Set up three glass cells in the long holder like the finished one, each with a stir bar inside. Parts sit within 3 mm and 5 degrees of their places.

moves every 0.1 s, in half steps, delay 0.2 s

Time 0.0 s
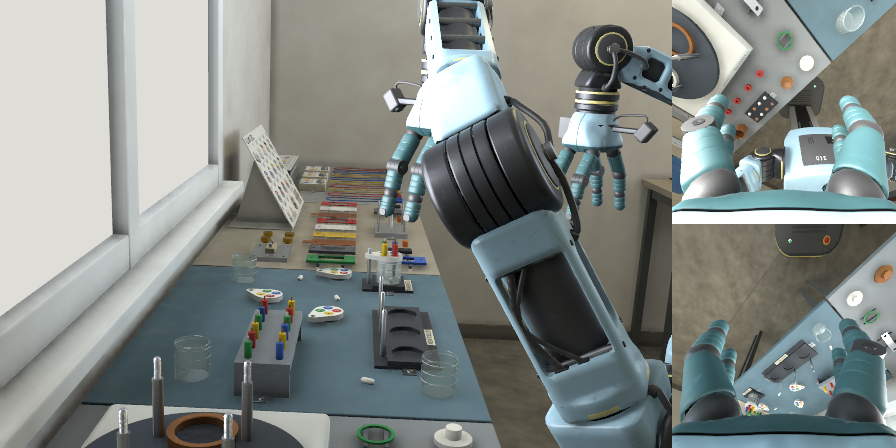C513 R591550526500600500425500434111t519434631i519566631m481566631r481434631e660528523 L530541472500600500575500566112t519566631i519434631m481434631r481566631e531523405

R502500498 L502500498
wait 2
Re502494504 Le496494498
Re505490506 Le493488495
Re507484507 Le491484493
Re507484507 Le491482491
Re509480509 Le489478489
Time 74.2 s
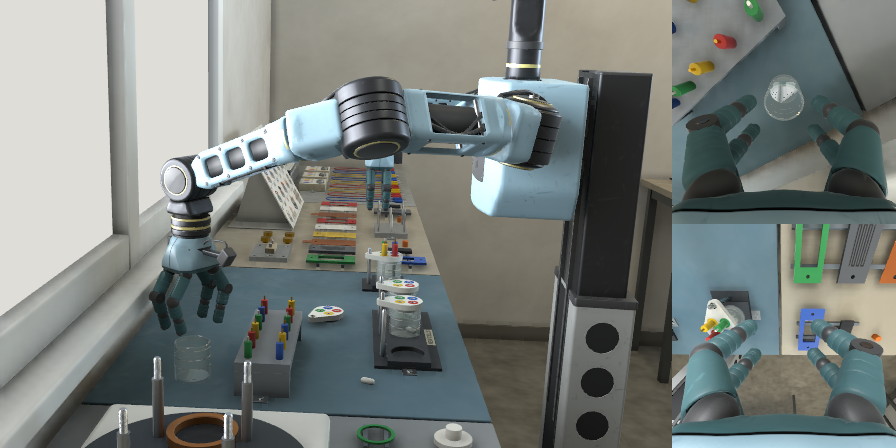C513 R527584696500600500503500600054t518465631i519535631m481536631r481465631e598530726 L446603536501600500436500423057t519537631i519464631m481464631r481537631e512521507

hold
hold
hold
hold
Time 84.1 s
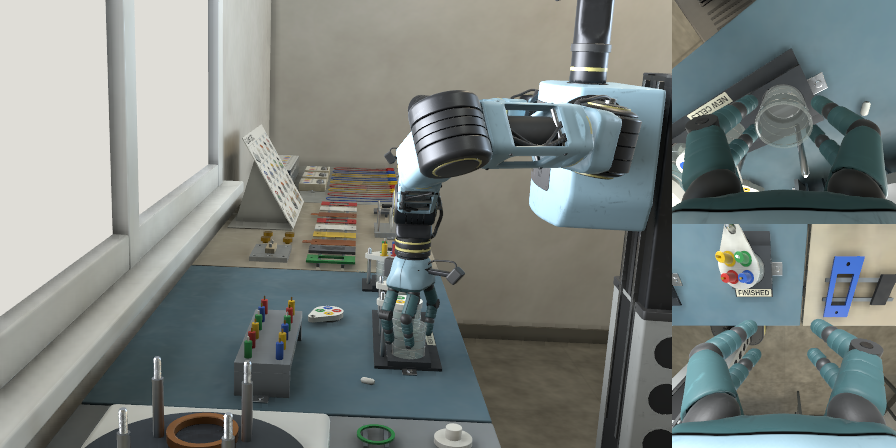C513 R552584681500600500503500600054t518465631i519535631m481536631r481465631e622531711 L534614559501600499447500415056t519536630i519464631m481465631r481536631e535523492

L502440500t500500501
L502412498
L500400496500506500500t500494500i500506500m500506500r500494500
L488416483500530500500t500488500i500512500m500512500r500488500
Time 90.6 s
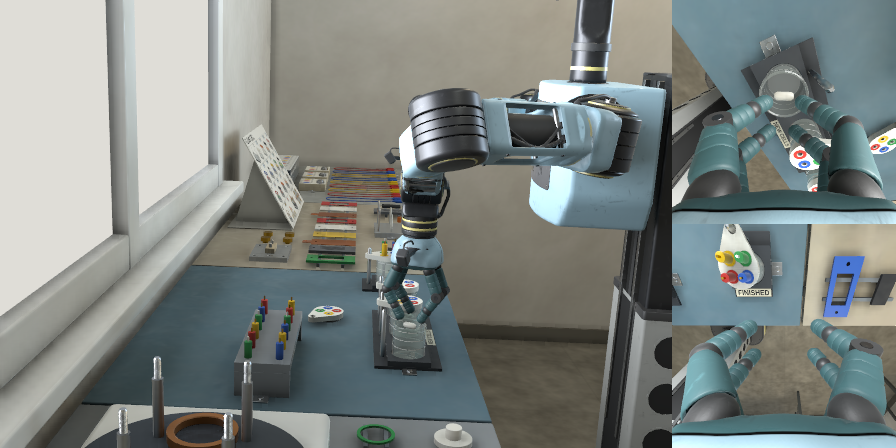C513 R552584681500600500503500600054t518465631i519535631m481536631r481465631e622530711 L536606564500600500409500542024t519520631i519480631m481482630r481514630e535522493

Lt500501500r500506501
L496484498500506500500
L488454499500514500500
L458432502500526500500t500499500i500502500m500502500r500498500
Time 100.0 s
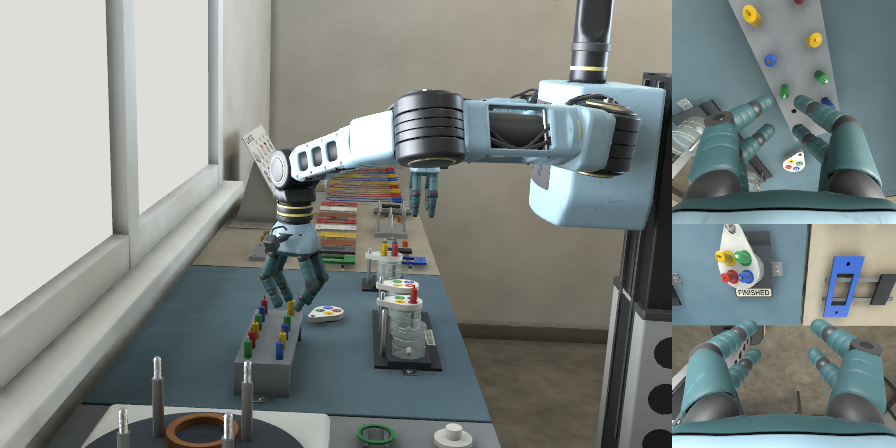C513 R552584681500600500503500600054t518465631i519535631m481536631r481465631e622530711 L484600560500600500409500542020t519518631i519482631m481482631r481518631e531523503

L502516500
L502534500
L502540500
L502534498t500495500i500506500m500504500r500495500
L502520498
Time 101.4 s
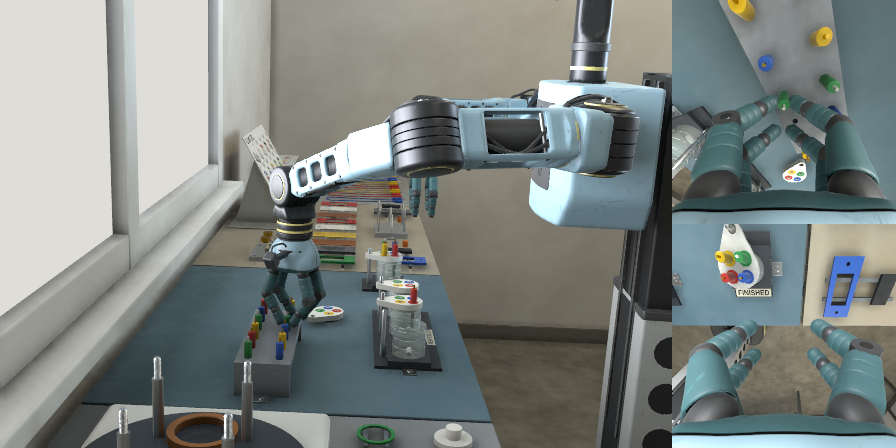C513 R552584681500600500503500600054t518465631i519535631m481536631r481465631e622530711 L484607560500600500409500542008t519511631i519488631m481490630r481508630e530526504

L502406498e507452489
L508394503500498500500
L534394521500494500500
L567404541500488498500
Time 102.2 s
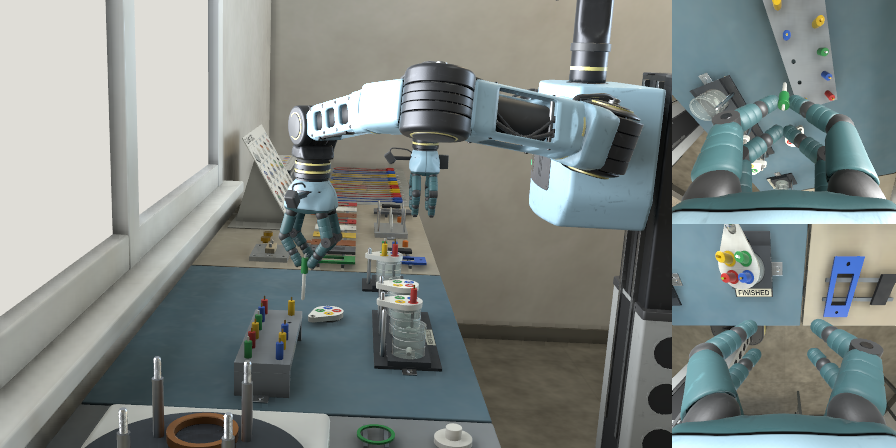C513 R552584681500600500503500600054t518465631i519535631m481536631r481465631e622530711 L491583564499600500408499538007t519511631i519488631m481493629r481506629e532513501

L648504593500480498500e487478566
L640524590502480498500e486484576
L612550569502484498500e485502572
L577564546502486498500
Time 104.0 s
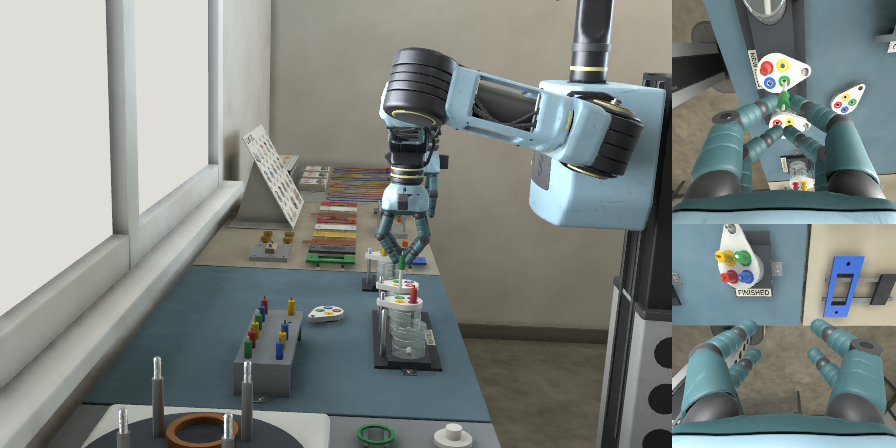C513 R552584681500600500503500600054t518465631i519535631m481536631r481465631e622530711 L533589592501600500401501517007t519511631i519488631m481493629r481506629e529510520

L502532496
L502544498
L502552498500500500500
L502552500
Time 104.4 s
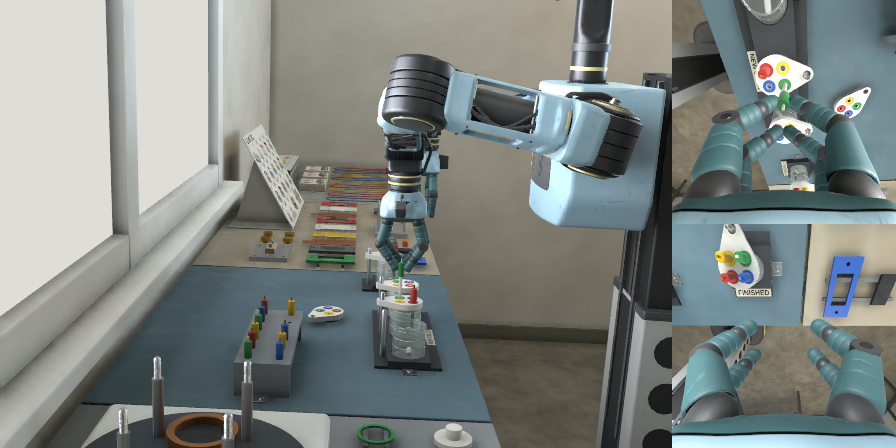C513 R552584681500600500503500600054t518465631i519535631m481536631r481465631e622530711 L533593592502600500401502517007t519511631i519488631m481493629r481506629e528512520

L504540500
L502524500t500496499i500508497m500502500
L502512498t500499500i500503499m500501500r500499500
Lt500501500i500499500m500499500r500501500
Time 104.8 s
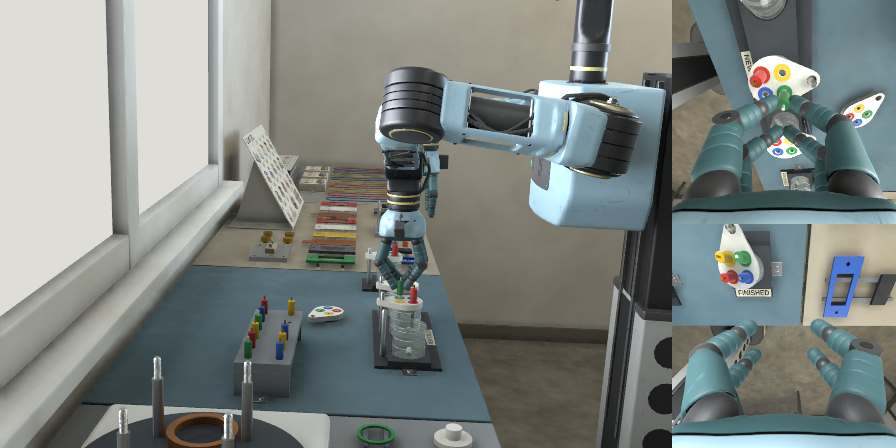C513 R552584681500600500503500600054t518465631i519535631m481536631r481465631e622530711 L533601592503600499402503517007t519511631i519488631m481493629r481506629e527516522

Lt500503500i500496500m500497500r500503500
Lt500504500i500495500m500496500r500505500
hold
L502498498m500496501r500505501
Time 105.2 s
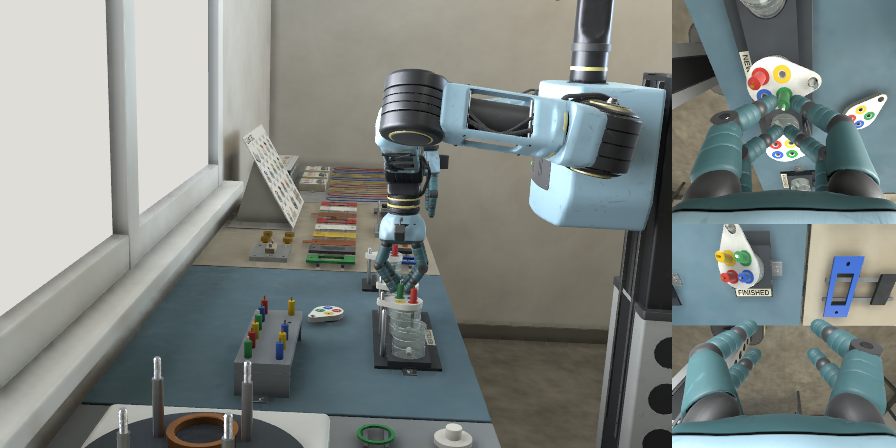C513 R552584681500600500503500600054t518465631i519535631m481536631r481465631e622530711 L533602592502600499401502517012t519514631i519486632m481491629r481508629e527517522

Lm500496501r500505501
Lt500501500m500496502r500505502
Lm500496501
Lm500497501r500503501
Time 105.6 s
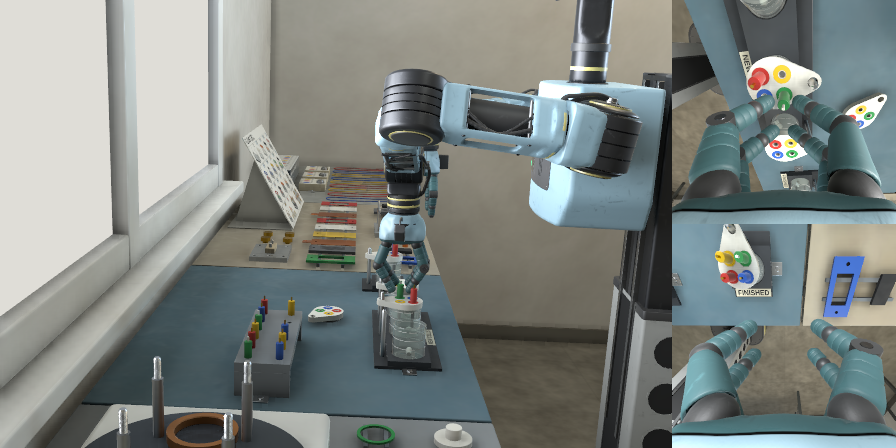C513 R552584681500600500503500600054t518465631i519535631m481536631r481465631e622530711 L533602592502600500401502517018t519516631i519482632m481487630r481513630e527517522

hold
Li500501499
hold
L502494498
L500468498500498500500
L491438493500492500500t500501499i500499500m500498500r500501500
L455426468500474500500
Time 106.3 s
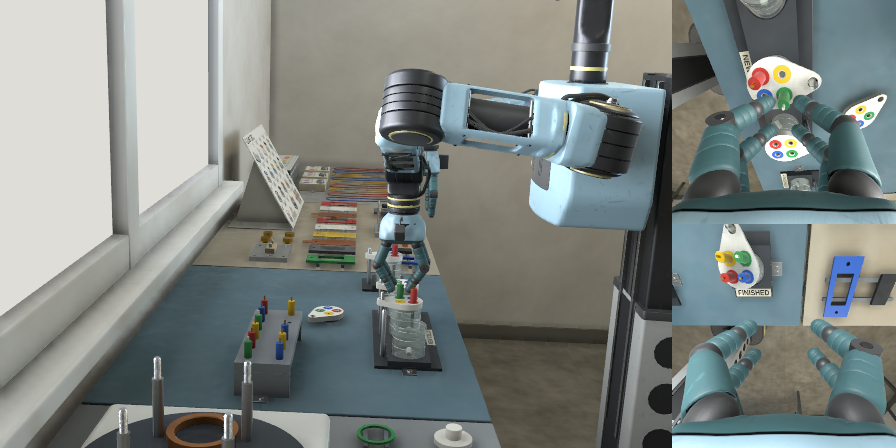C513 R552584681500600500503500600054t518465631i519535631m481536631r481465631e622530711 L533602592502600500401502517018t519517631i519483631m481484631r481517631e527517522

L413434439500454500500t500501500
L377454414500438500500
L359472404500432502500
L353488401498432502500
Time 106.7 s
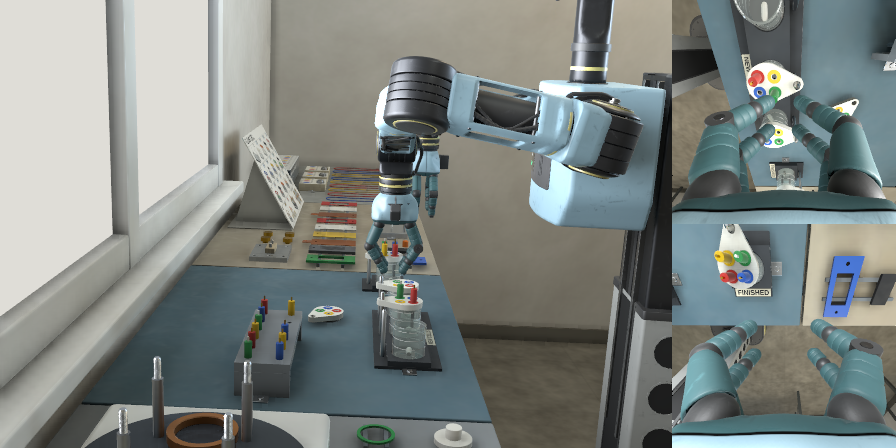C513 R552584681500600500503500600054t518465631i519535631m481536631r481465631e622530711 L526591588502600500400502504019t519518631i519483631m481482631r481518631e529512515

L353496401498432502500e510506463
L353504401498430502500
L353512401498430504500
L353526401498430504500
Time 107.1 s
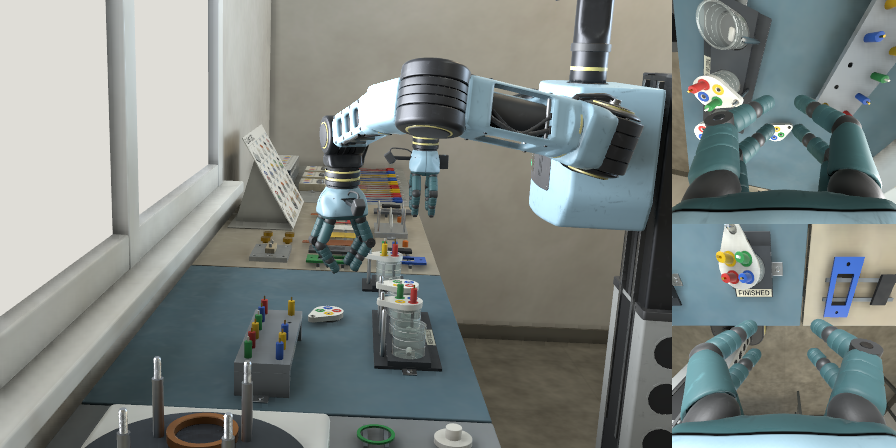C513 R552584681500600500503500600054t518465631i519535631m481536631r481465631e622530711 L501588572502600501407503464020t519518631i519483631m481482631r481518631e531513504

L362540406496432504500
L390558425496440504500
L426566447496452504500
L461552472498470504500
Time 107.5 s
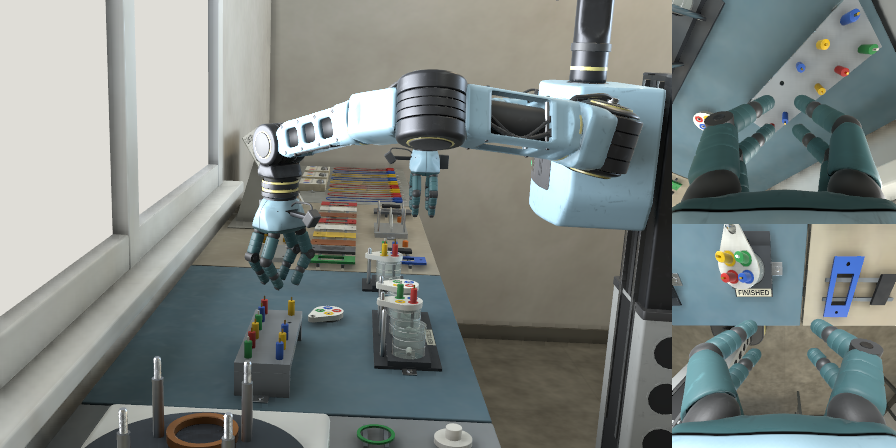C513 R552584681500600500503500600054t518465631i519535631m481536631r481465631e622530711 L476591555502600501429502429020t519518631i519483631m481482631r481518631e530518505

hold
hold
hold
hold
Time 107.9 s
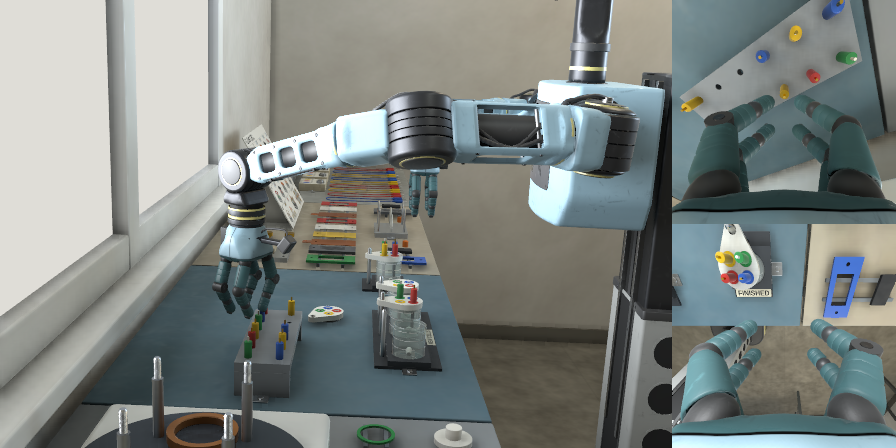C513 R552584681500600500503500600054t518465631i519535631m481536631r481465631e622530711 L466600548501600500446501416020t519518631i519483631m481482631r481518631e529524509

hold
L502500498
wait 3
L502518498
L502534498
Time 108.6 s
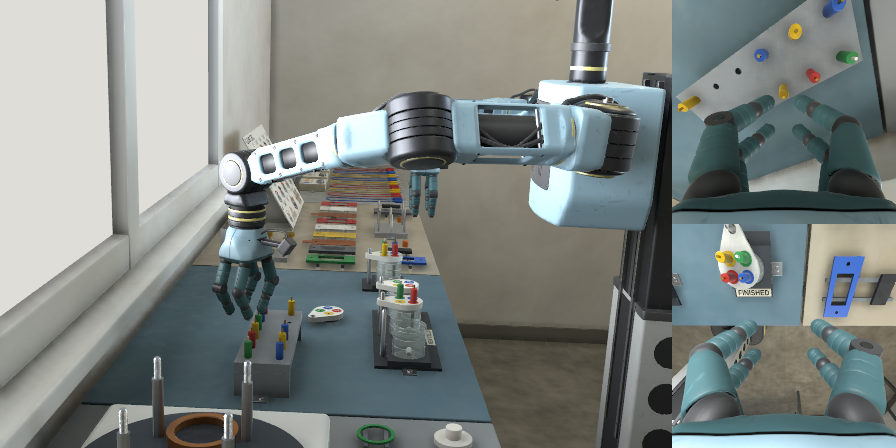C513 R552584681500600500503500600054t518465631i519535631m481536631r481465631e622530711 L466600548500600500446500416020t519518631i519483631m481482631r481518631e529524509

L502540500
L504534500t500495500i500504500m500505500r500495500
hold
L504508498t500495500i500504500
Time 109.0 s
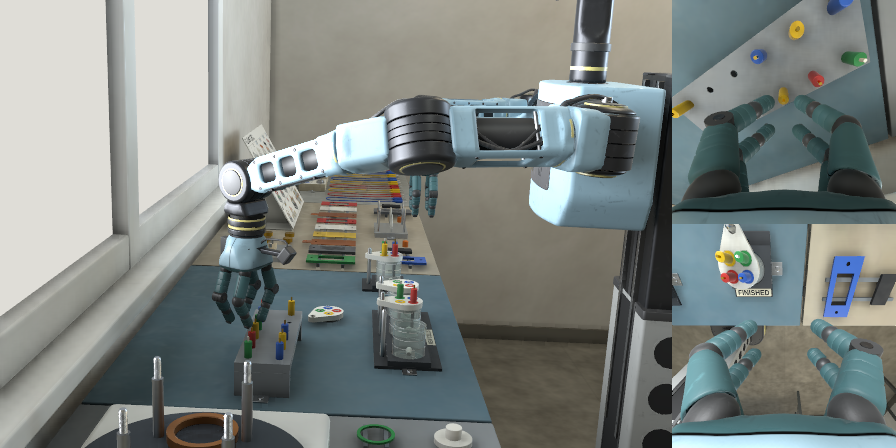C513 R552584681500600500503500600054t518465631i519535631m481536631r481465631e622530711 L466605548500600500446500416020t519518631i519483631m481482631r481518631e528526510

Lt500495500i500504500m500505500r500495500
L502500498t500499500i500501500m500501500r500499500
Lt500496498i500506498m500506498r500494498
L502494500t500495498i500508497m500507497r500493497
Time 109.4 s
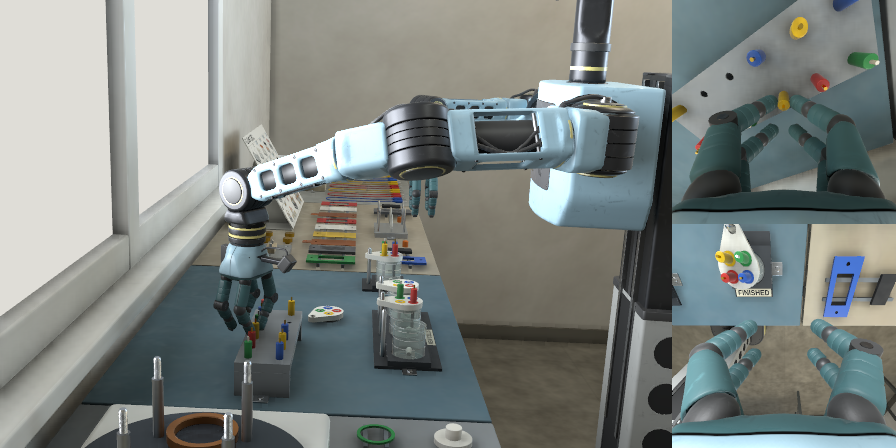C513 R552584681500600500503500600054t518465631i519535631m481536631r481465631e622530711 L466607548500600500446500416010t519513631i519486631m481487631r481513631e528528510

L502468498t500494498i500509497m500508497r500492497
L502436498m500505498r500495498
L502408498
L506394499500504500500
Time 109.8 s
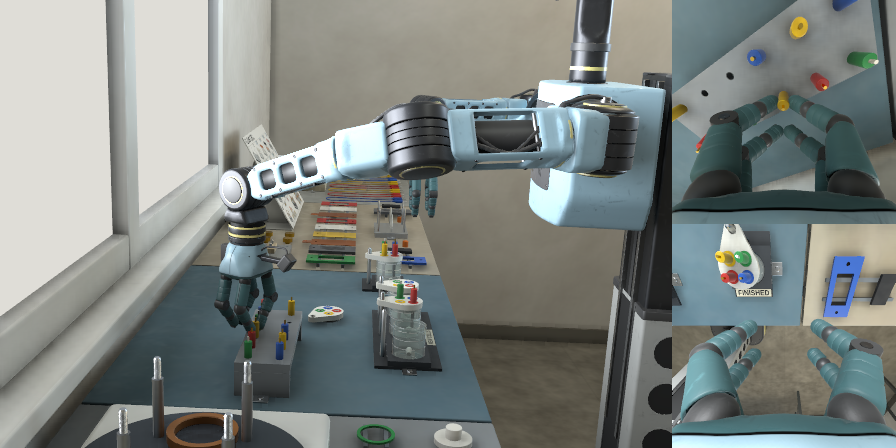C513 R552584681500600500503500600054t518465631i519535631m481536631r481465631e622530711 L466606548500600500446500416008t519511631i519487631m481493629r481507629e528527510

L519404506500532500500
L535422512500562498500
L554448521500588498500e513466474
L567464527500600498500
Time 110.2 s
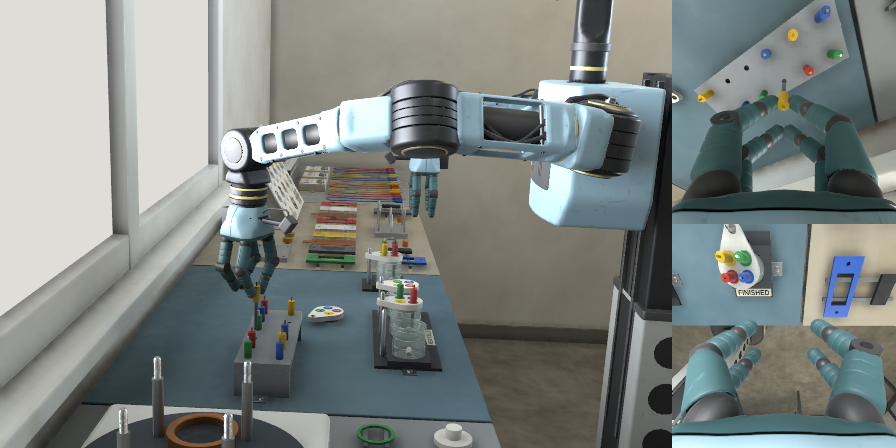C513 R552584681500600500503500600054t518465631i519535631m481536631r481465631e622530711 L466592549499600500445500416008t519511631i519487631m481493629r481506629e530519507

L578480530500604500500
L580486532500606500500
L582490532500606498500
L582494532500606498500
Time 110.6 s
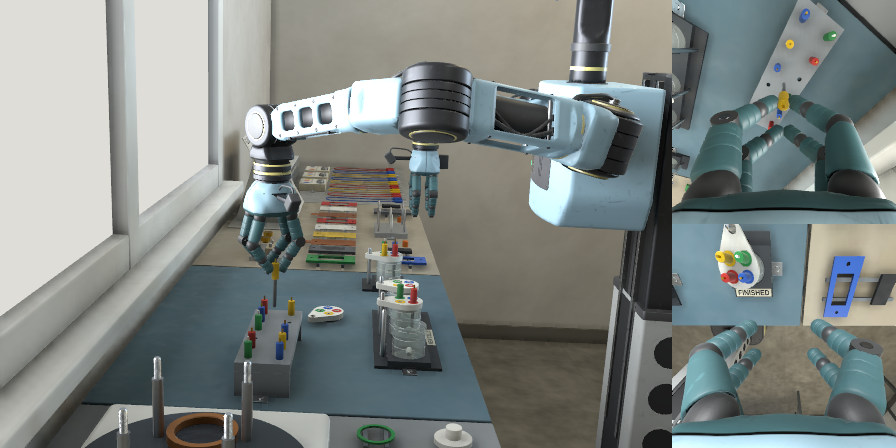C513 R552584681500600500503500600054t518465631i519535631m481536631r481465631e622530711 L477582553499600500408499461008t519511631i519487631m481493629r481506629e532514501

L582496532500604498500
L580498532500604498500e505494491
L580498532500604498500
L582500532500604498500
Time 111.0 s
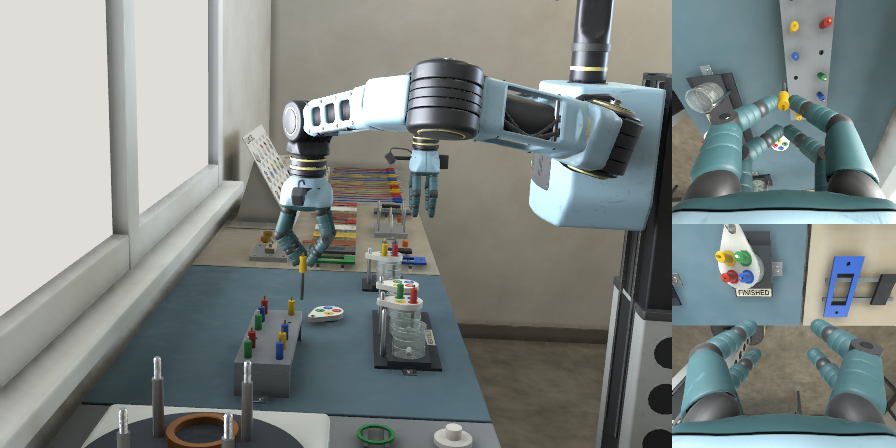C513 R552584681500600500503500600054t518465631i519535631m481536631r481465631e622530711 L490581559499600500403499523008t519511631i519487631m481493629r481506629e534513497

L582500534502604498500
L580500532502604498500
L580502532502604498500
L580504532500606498500e495498511
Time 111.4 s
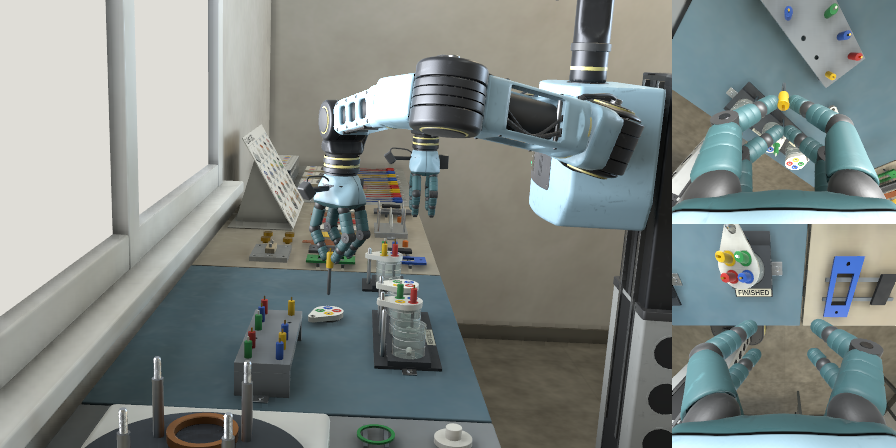C513 R552584681500600500503500600054t518465631i519535631m481536631r481465631e622530711 L504581565499600500435500576008t519511631i519487631m481493629r481506629e535512496

L580506532500606500500e494496517
L580508532500604500500
L580512532500604500500
L578518530500604498500
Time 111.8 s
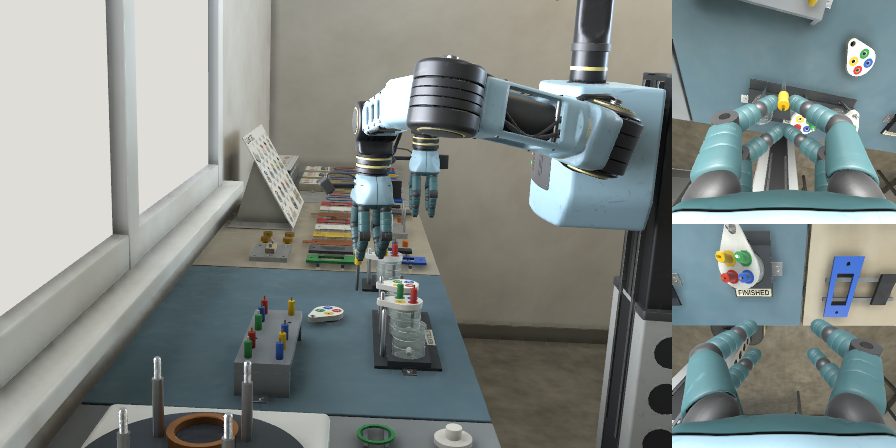C513 R552584681500600500503500600054t518465631i519535631m481536631r481465631e622530711 L518582571500600500493500600008t519511631i519487631m481493629r481506629e534512498

L567528525502600498500
L554536521502590498500
L535528512502560498500
L519516504500530500500
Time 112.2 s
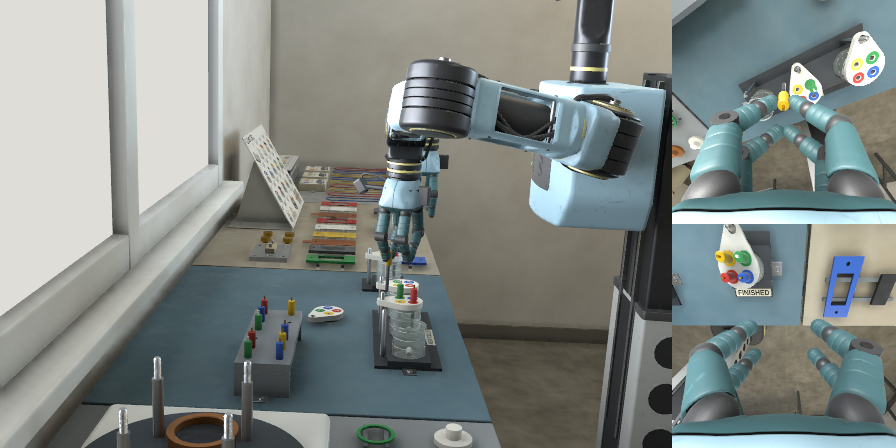C513 R552584681500600500503500600054t518465631i519535631m481536631r481465631e622531711 L531585577499600499553501585008t519511631i519487631m481493629r481506629e532513502

L506504499
L502500498500502500500
hold
hold
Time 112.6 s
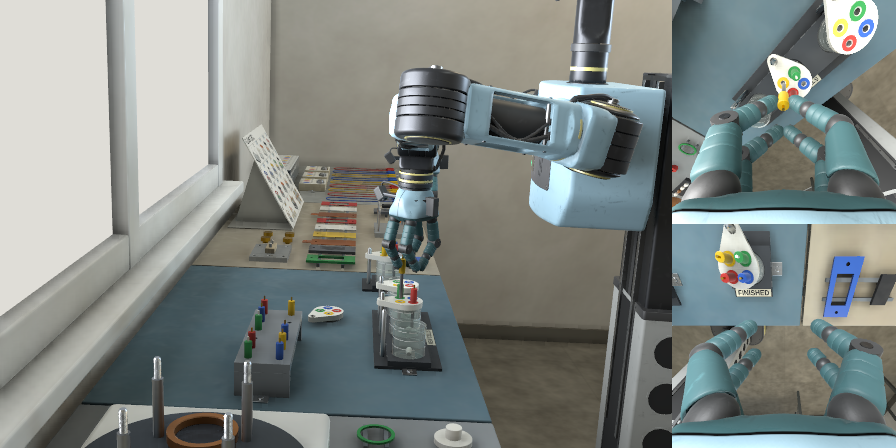C513 R552584681500600500503500600054t518465631i519535631m481536631r481465631e622531711 L535588578500600500573500568008t519511631i519487631m481493629r481506629e531516504

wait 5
L502500496
hold
hold
hold
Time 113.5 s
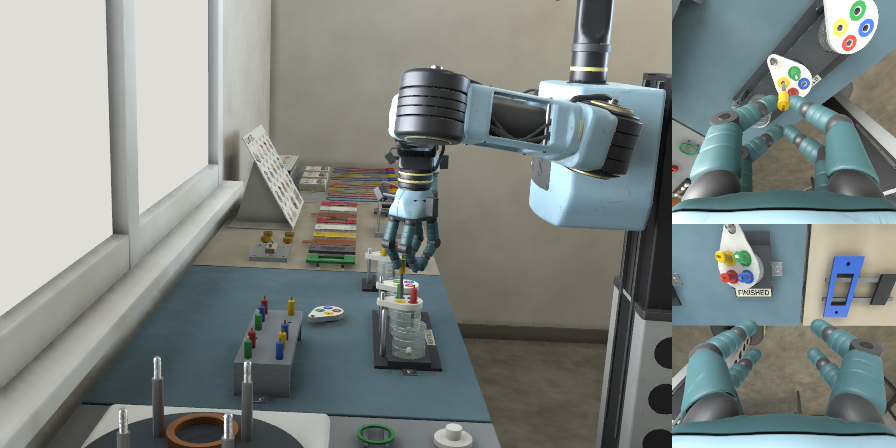C513 R552584681500600500503500600054t518465631i519535631m481536631r481465631e622531711 L535588578500600500574500568008t519511631i519487631m481493629r481506629e531516504

L502502496
L502504496
L504512496500500502500
L504520498e497504508
L504532498e497508506
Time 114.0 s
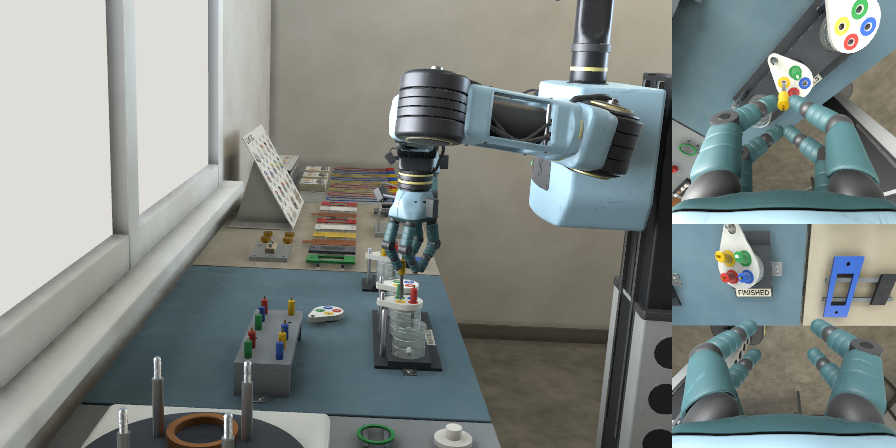C513 R552584681500600500503500600054t518465631i519535631m481536631r481465631e622531711 L535589578500600500574500568008t519511631i519487631m481493629r481506629e531516504

L502542498e495514511
L502552498
L502552500500500500500
L502542500
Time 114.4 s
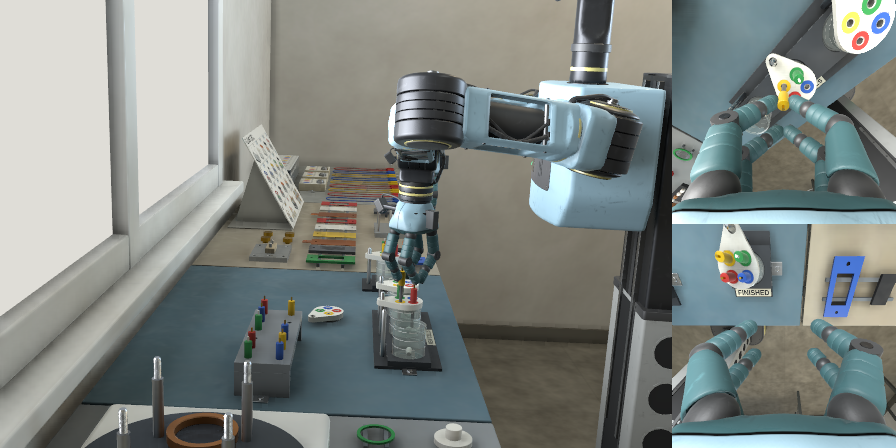C513 R552584681500600500503500600054t518465631i519535631m481536631r481465631e622531711 L535595578499600500573501568008t519511631i519487631m481493629r481506629e530517505

L502526498t500497498i500507497m500502499r500498499
Lt500499500i500502499m500501500r500499500
Lt500501500i500499500m500499500r500501500
Lt500503500i500496500m500497500r500503500
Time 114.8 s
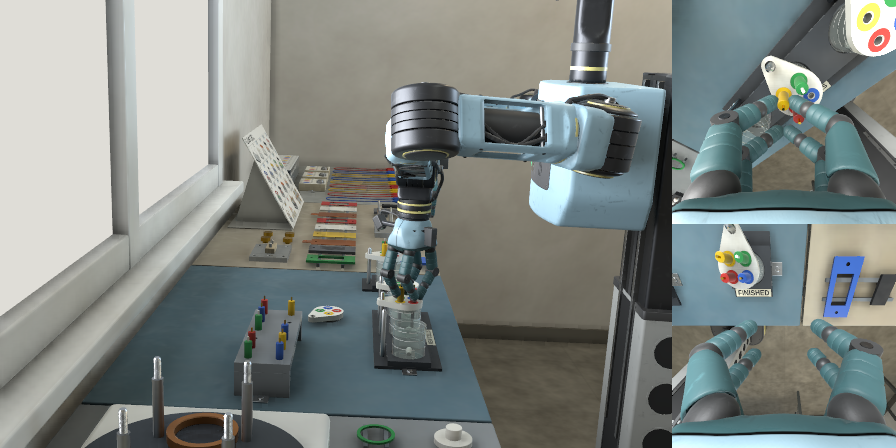C513 R552584681500600500503500600054t518465631i519535631m481536631r481465631e622530711 L535602578500600499573501568008t519511631i519487631m481493629r481506629e529521507

Lt500504500i500495500m500495500r500505500
Lm500496500
Lt500503500i500499500m500496501r500505501
Lm500496501r500505501
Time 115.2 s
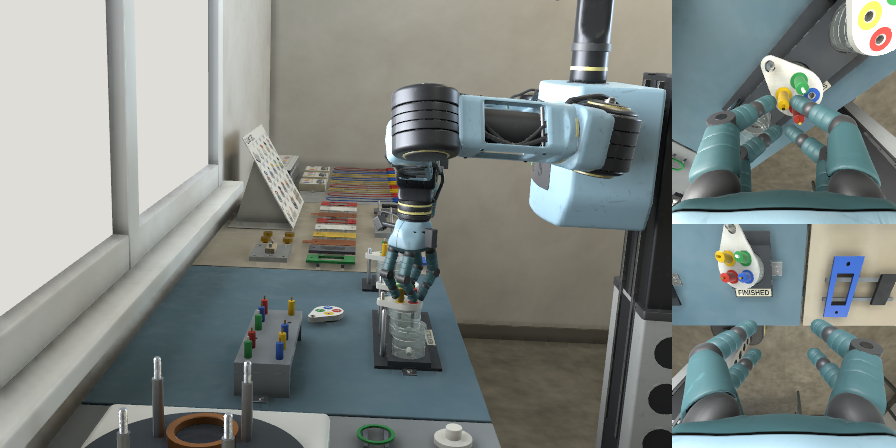C513 R552584681500600500503500600054t518465631i519535631m481536631r481465631e622530711 L535602578499600499573501568015t519515631i519484631m481490629r481510629e529521507

Lm500496501r500505501
Lm500496501r500504501
Lm500497501
hold
Lr500501501
hold
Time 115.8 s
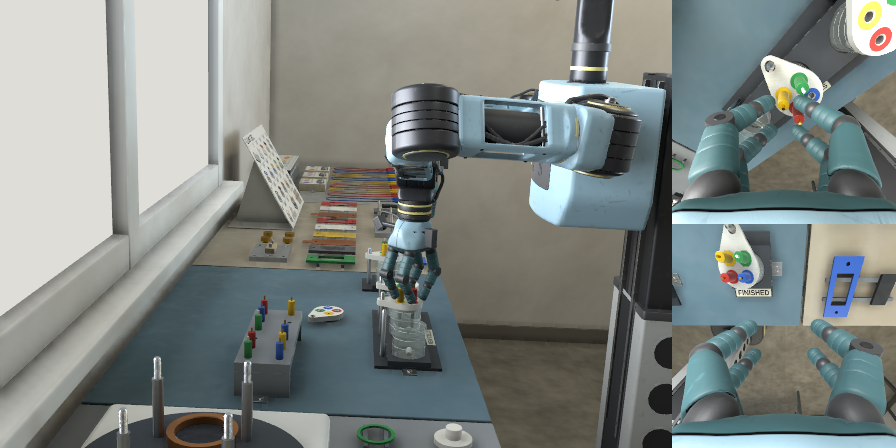C513 R552584681500600500503500600054t518465631i519535631m481536631r481465631e622530711 L535602578499600499573501568018t519517631i519483631m481484631r481516630e529521507

L502494498
L502470498500498500500
L495442494500492500500t500501500i500499500m500498500r500501500
L463428474500466500500
L422430450500438500500
L388450427500418500500
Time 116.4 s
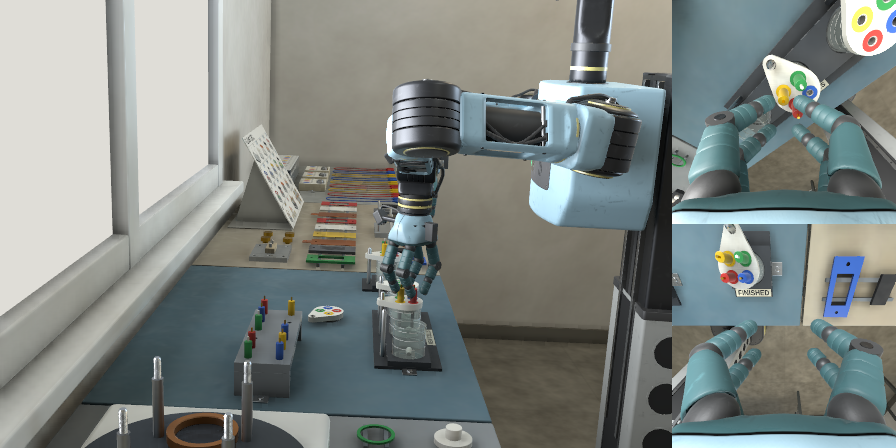C513 R552584681500600500503500600054t518465631i519535631m481536631r481465631e622530711 L535598578499600499572501569018t519517631i519483631m481483631r481517631e530519506

L369472415500408500500
L360492410500406500500e523502453
L360504410500404500500e515506470
L362522410500404502500e507512485
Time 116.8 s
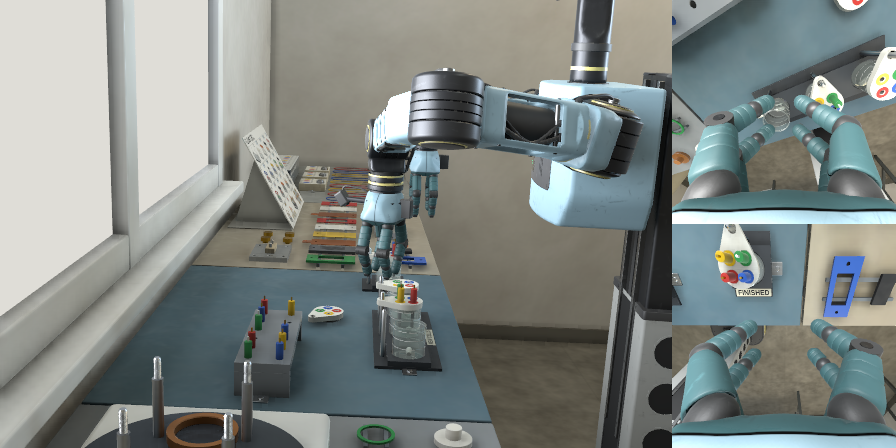C513 R552584681500600500503500600054t518465631i519535631m481536631r481465631e622530711 L521588570500600500544500590019t519518631i519483631m481482631r481518631e535516495

L371540415498406502500
L401562434498418502500
L435570456498436502500
L469554477498460502500
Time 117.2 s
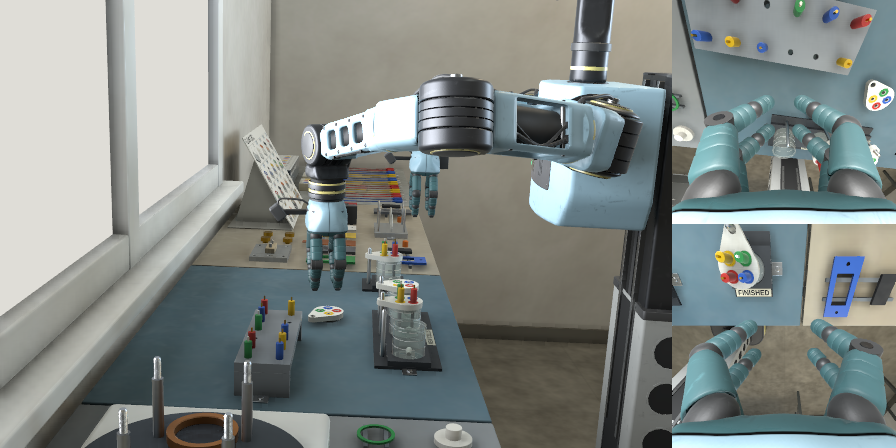C513 R552584681500600500503500600054t518465631i519535631m481536631r481465631e622530711 L494591553501600501481500598020t519518631i519482631m481482631r481518631e536518491

L489528491
hold
hold
hold
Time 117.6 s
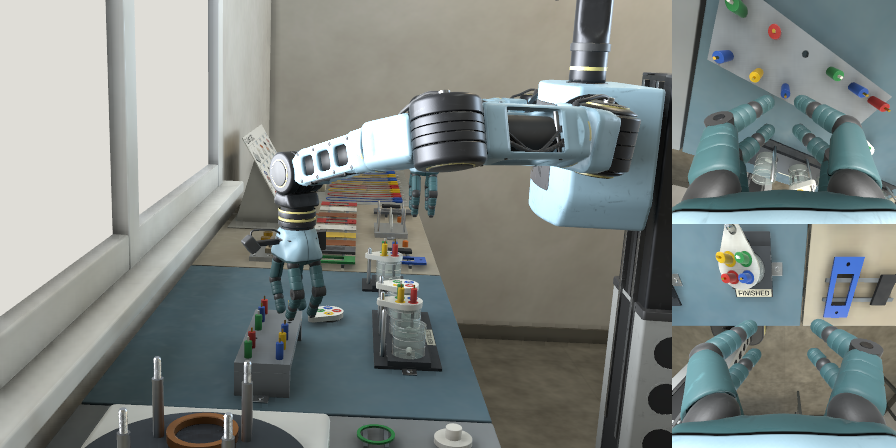C513 R551584681500600500503500600054t518465631i519535631m481536631r481465631e622530711 L486600547501600500453500589020t519518631i519482631m481482631r481518631e535523493

hold
hold
L500516502500486502500
L498532504500474502500
L498540504500476500500
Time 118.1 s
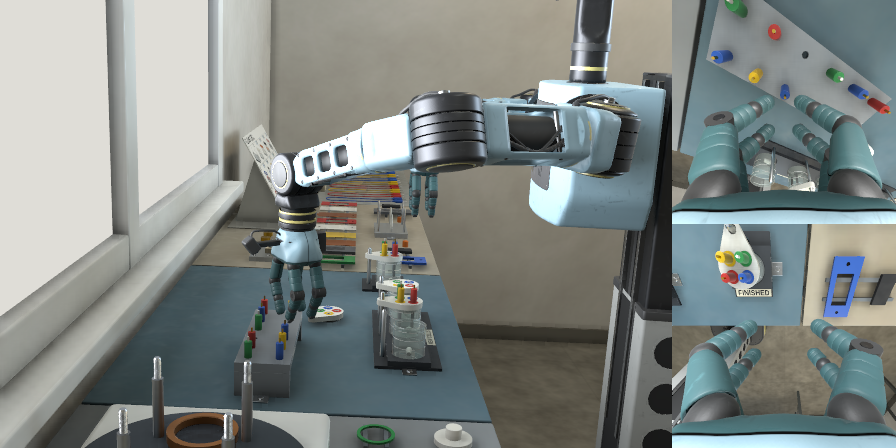C513 R552584681500600500503500600054t518465631i519535631m481536631r481465631e622530711 L486600547500600500453500588020t519518631i519482631m481482631r481518631e535523493

L500534502500486500500t500495500i500504500m500504500r500495500
L502520500
Lt500495500i500504500m500504500r500495500
Lt500495500i500504500m500504500r500495500
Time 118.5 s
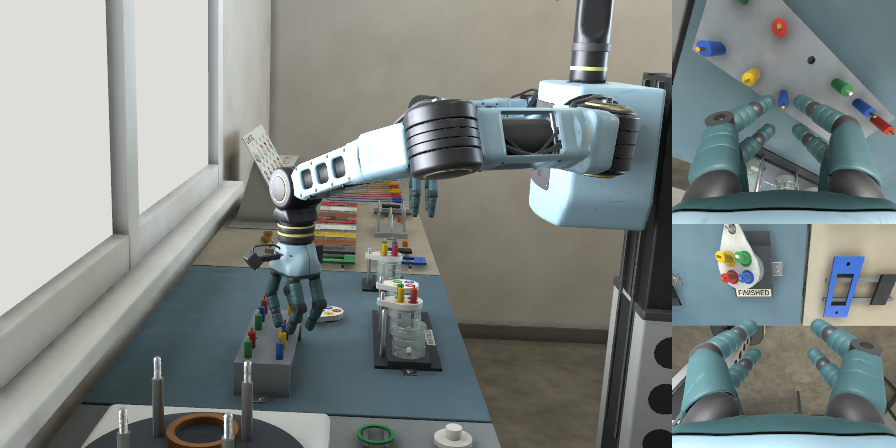C513 R552584681500600500503500600054t518465631i519535631m481536631r481465631e622530711 L485606548500600500443500582018t519517631i519483631m481482631r481517631e534525495

Li500504500m500504500
Lt499500500i500499500m500504500
Lt500497499i500505498m500503499r500496498
Lt500495497i500509496m500506497r500493496
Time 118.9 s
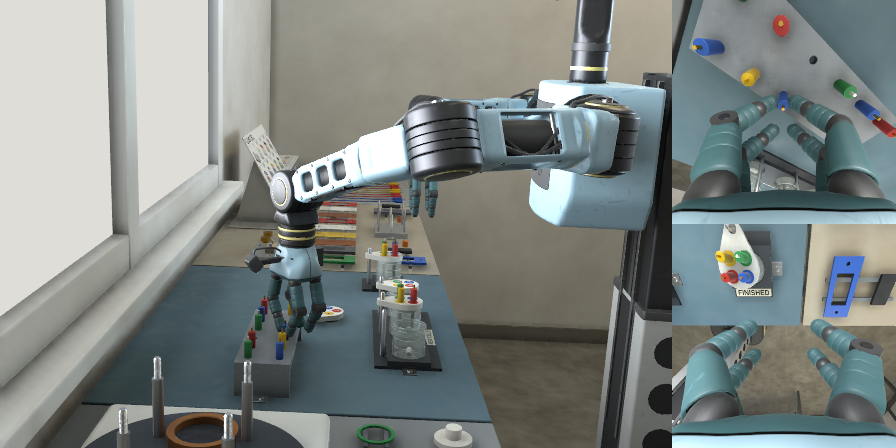C513 R552584681500600500503500600054t518465631i519535631m481536631r481465631e622530711 L485607548500600500442500582009t519512632i519486631m481488631r481511631e534526495

L502496500r500493497
L502470500t500494498i500509497m500505498r500494498
L502440500
L502412498
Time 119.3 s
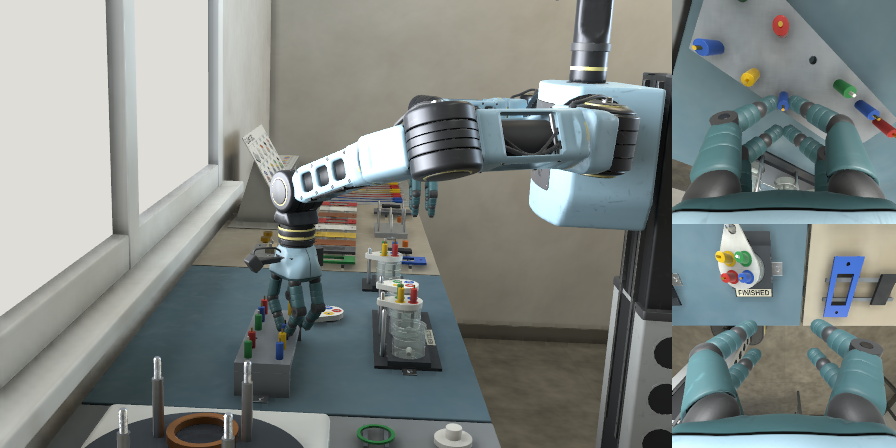C513 R552584681500600500503500600054t518465631i519535631m481536631r481465631e622530711 L485607548500600500442500582008t519511630i519487631m481492629r481506629e534526495

L506398501
L526394515500498500500e511450491
L552398537500496500500
L585414560500494500500
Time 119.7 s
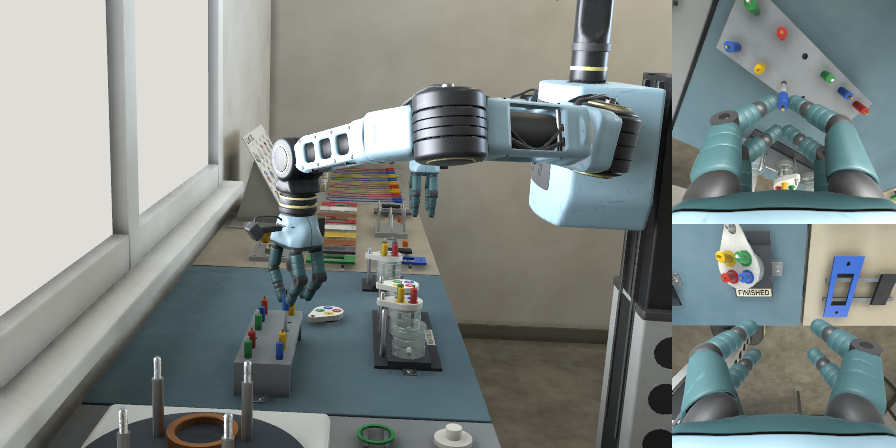C513 R552584681500600500503500600054t518465631i519535631m481536631r481465631e622530711 L486592549500600500442500582008t519511631i519487631m481492629r481505629e535521493

L609430579500492498500
L624446590500492498500
L630456595500492498500
L633462597500492498500
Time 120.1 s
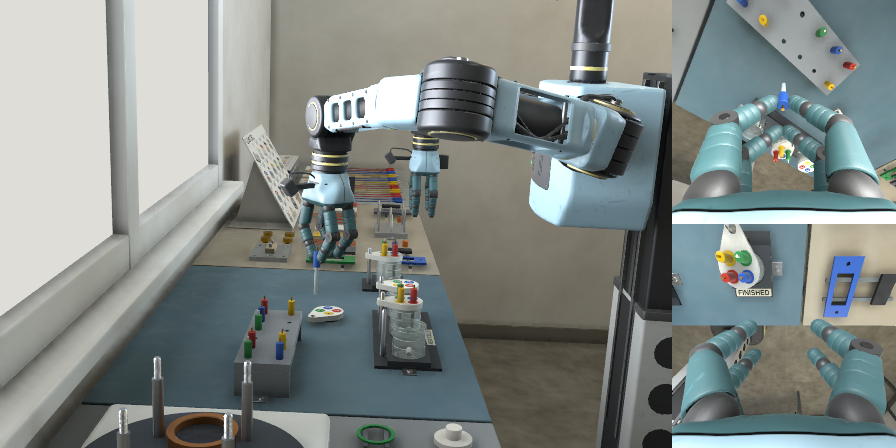C513 R552584681500600500503500600054t518465631i519535631m481536631r481465631e622530711 L497579557499600500440499580008t519511631i519487631m481492629r481505629e537513492

L635468597502492498500e483464566
L637476598502492498500e482462578
L634492595502492498500
L613534579502492498500
